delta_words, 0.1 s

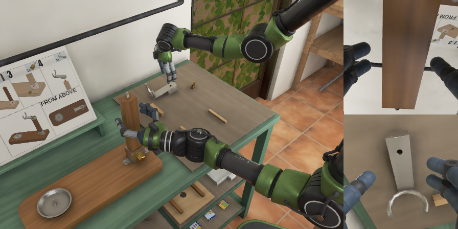R -31 751 1102, 9 100 4, 44 0 -90, 61, tips 0 -40 146, 12 39 146, -12 38 147. L -132 620 691, -64 0 77, -77 0 -64, 72, tips 0 45 145, 12 -44 147, -12 -44 147. Base. Camera 859, -1 67 75, 100 1 0

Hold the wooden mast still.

R right 0 tipaway 0 open 1t500500499i500500500m500500499 L right 0 close 1t500500500i500500500m500500500 B500500500
